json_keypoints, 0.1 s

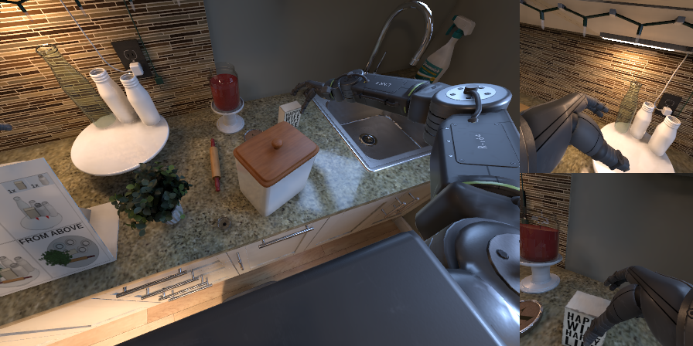R 671 -361 121, 21 51 -83, 97 -1 24, 73, tips 13 -5 104, 20 81 106, 5 81 105, -8 34 56, -18 32 50. L 583 371 316, 49 -62 -61, -81 -58 -5, 74, tips 12 4 105, 20 -83 106, 5 -83 106, -8 -34 55, -18 -32 50. Base. Head -19 55. Camera 121 -23 574, 53 -18 -82, -32 -95 0
{"right": {"points": [645.8, -422.2, 220.5, 625.9, -360.0, 109.5, 716.6, -361.3, 131.8], "thumb": [12.7, -4.9, 104.2], "index": [19.8, 81.0, 105.7], "middle": [5.1, 81.2, 105.2], "ring": [-8.4, 33.6, 56.0], "little": [-17.8, 32.3, 50.3]}, "left": {"points": [524.7, 445.3, 389.7, 544.9, 343.1, 313.7, 621.3, 397.9, 318.7], "thumb": [12.4, 4.0, 104.8], "index": [19.9, -82.8, 105.6], "middle": [5.2, -82.7, 105.6], "ring": [-8.3, -33.7, 55.3], "little": [-18.3, -32.4, 49.7]}, "base": [0.0, 0.0, 0.000], "head": [-0.330, 0.967]}

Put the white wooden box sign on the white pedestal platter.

{"right": {"points": [652.1, -409.0, 198.5, 634.1, -346.9, 88.0, 720.4, -347.7, 109.3], "thumb": [12.7, -4.2, 104.2], "index": [19.8, 77.0, 105.7], "middle": [5.1, 76.2, 105.2], "ring": [-8.0, 33.7, 55.8], "little": [-17.6, 32.2, 50.2]}, "left": {"points": [525.0, 445.3, 389.6, 545.1, 343.1, 313.6, 621.6, 397.9, 318.6], "index": [19.8, -83.7, 105.5], "middle": [5.2, -83.0, 105.6], "ring": [-8.4, -34.0, 54.7], "little": [-18.1, -32.4, 49.6]}, "base": [0.0, 0.1, 0.000]}
